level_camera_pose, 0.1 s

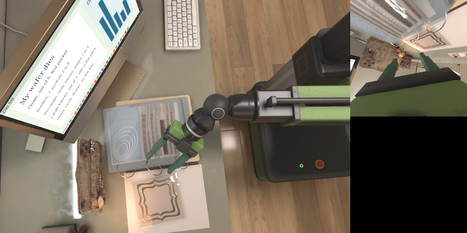R -54 848 12, -62 53 -57, 78 36 -51, 72. Camera 973, -1 98 18, 100 1 0
R487712253438553443578536449072

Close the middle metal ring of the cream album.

R487719253
